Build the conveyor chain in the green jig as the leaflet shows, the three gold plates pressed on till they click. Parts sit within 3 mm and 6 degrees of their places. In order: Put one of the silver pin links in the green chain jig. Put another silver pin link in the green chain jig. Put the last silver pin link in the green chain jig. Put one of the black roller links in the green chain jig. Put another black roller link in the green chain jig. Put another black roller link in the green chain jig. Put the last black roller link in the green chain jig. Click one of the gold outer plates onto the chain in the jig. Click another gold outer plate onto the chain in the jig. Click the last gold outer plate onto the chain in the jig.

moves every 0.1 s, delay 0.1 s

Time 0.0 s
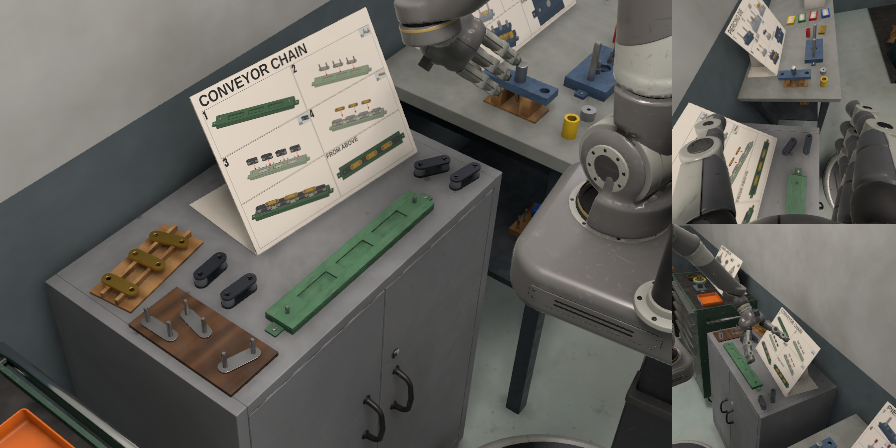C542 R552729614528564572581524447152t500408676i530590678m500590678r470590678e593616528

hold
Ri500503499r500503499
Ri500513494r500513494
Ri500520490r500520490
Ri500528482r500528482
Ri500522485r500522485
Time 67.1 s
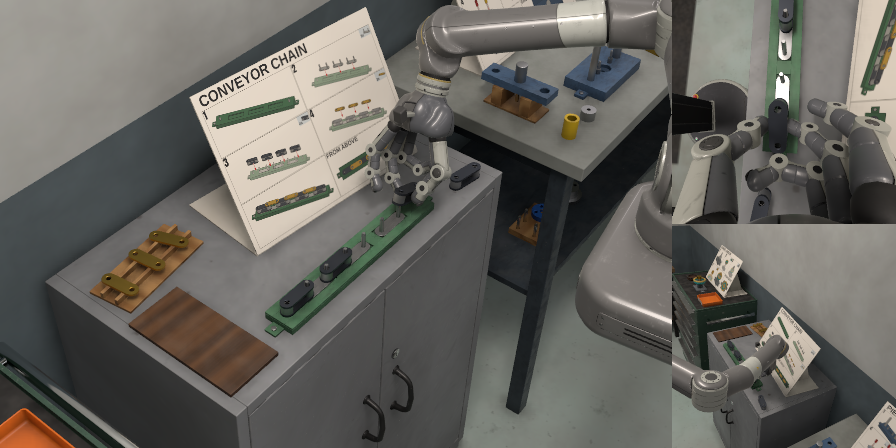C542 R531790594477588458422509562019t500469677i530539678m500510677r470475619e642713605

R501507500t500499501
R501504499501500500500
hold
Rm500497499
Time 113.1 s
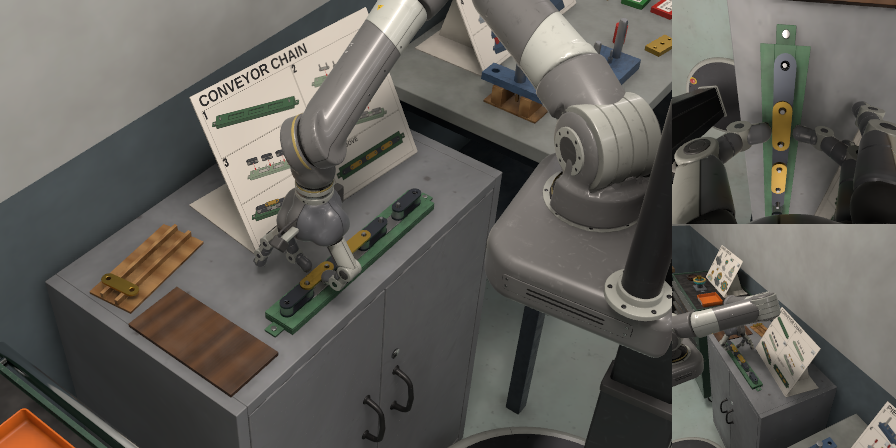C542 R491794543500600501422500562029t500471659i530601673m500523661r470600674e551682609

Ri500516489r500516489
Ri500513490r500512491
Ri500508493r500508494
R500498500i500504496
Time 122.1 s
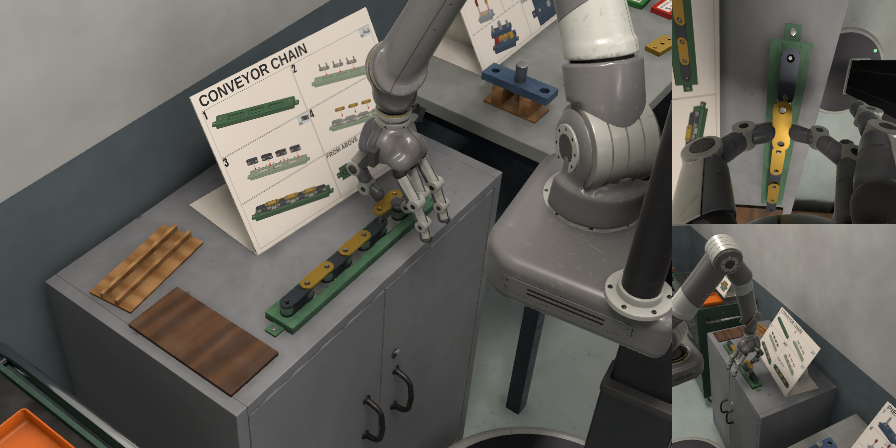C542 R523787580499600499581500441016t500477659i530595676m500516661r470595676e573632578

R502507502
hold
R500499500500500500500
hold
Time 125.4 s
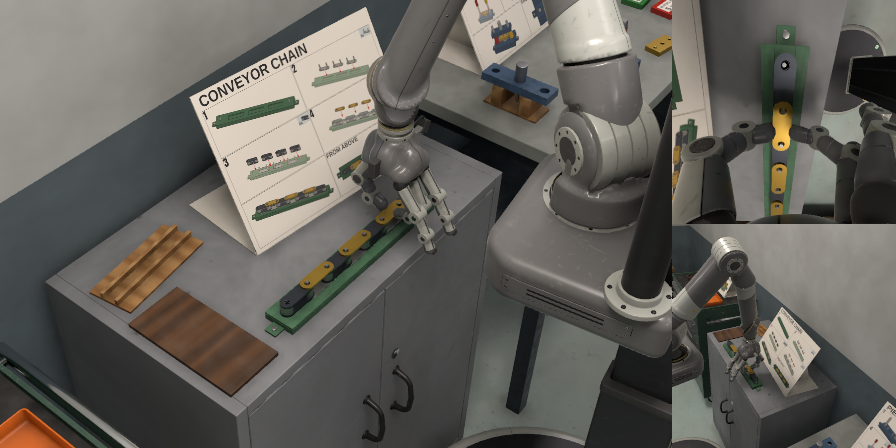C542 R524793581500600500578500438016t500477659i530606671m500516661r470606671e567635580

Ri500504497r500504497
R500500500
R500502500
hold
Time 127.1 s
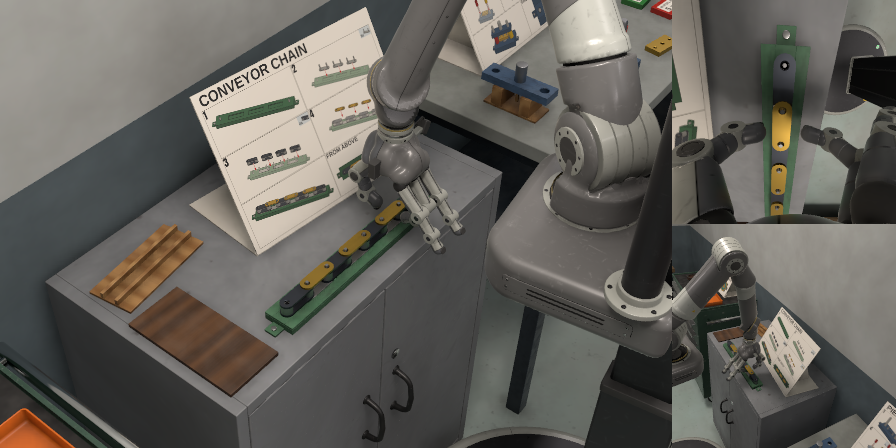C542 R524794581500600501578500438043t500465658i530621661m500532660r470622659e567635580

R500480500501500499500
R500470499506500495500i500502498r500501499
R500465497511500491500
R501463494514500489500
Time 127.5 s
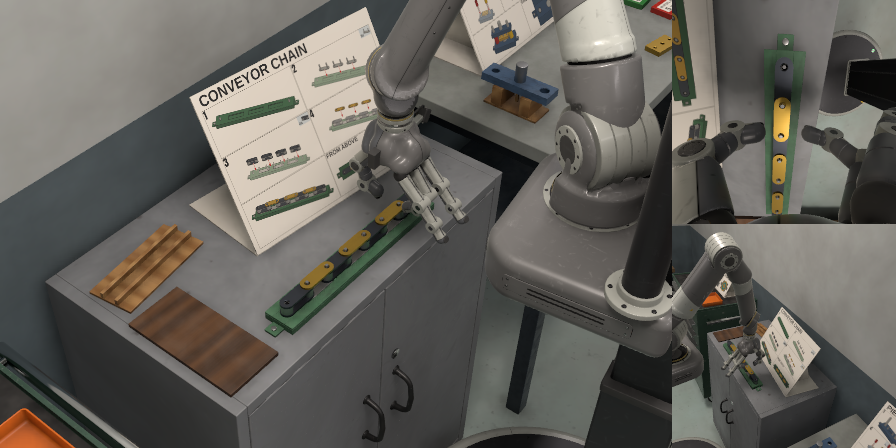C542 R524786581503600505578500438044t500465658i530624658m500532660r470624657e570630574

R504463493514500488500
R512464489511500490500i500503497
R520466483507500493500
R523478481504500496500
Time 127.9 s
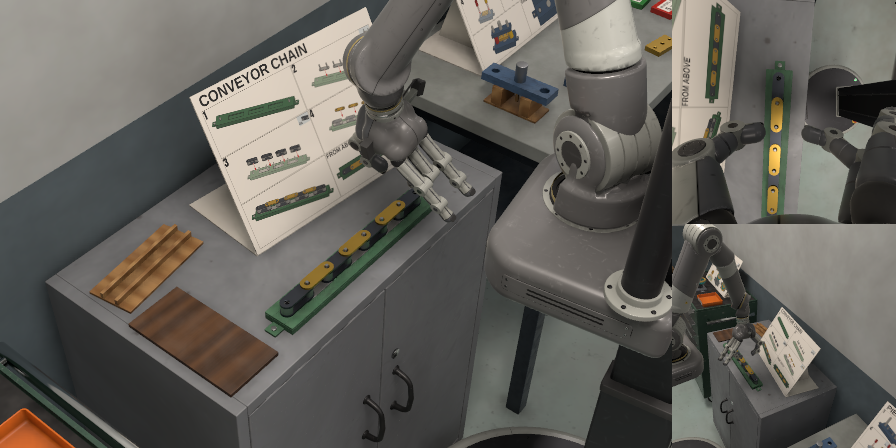C542 R527769578518596524578501438044t500465658i530622659m500532660r470625657e571622554

R520493484
R512501491
hold
hold
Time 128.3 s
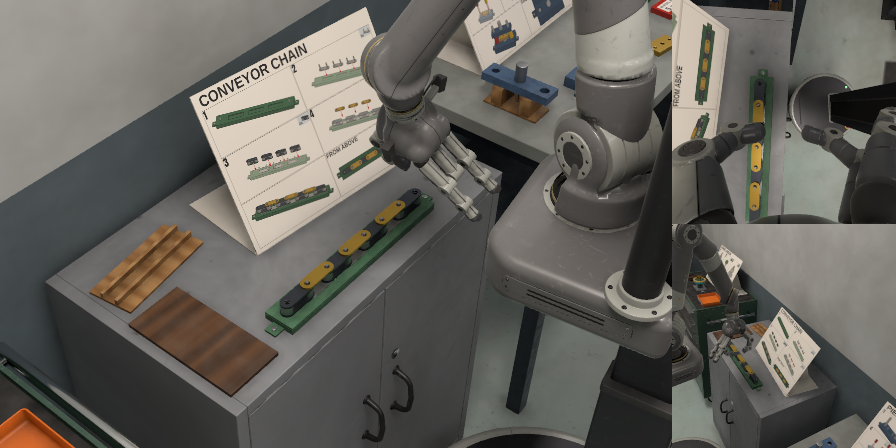C542 R535764571521594527578501438044t500465658i530622659m500532660r470625657e577618542

hold
hold
R500500500
hold
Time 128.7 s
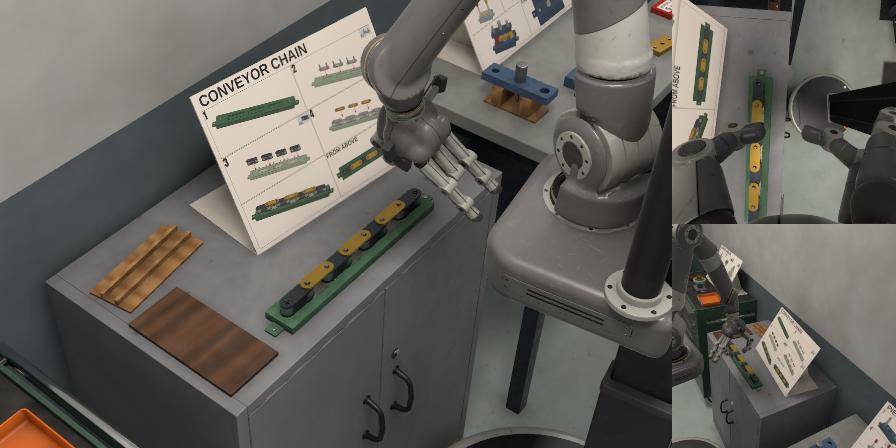C542 R535764571521594527578500438044t500465658i530622659m500532660r470625657e577618543

hold
hold
hold
hold
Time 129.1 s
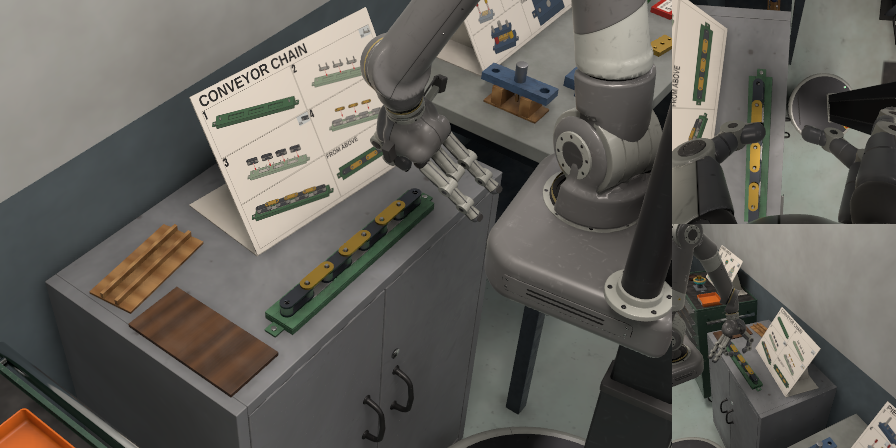C542 R535764571521594527578500438044t500465658i530622659m500532660r470625657e577618543

done
